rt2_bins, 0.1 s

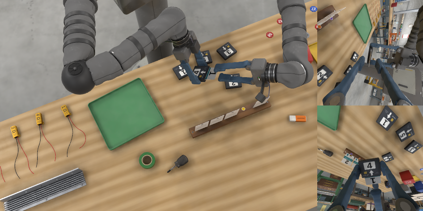R 436 -49 181, 40 14 -91, -59 80 -13, 64. L 493 5 207, -69 -61 -40, -40 -14 91, 35. Camera 889 -385 1257, -36 12 -92, 53 84 -10

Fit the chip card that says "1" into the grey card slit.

0 124 117 124 127 131 121 144 135 138 135 128 128 128 183
